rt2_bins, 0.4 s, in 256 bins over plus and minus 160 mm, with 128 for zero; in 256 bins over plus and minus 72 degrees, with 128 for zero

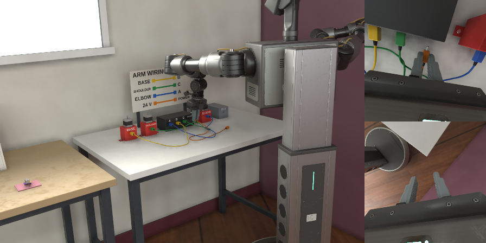R 401 -308 211, 5 13 -99, 94 -35 0, 36. L 599 292 51, 19 8 -98, 36 -93 0, 12. Base. Camera -1508 854 636, 94 -22 -26, -24 -97 -4

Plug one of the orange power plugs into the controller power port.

0 128 128 128 128 128 128 172 136 136 128 128 128 128 255 128 128 128
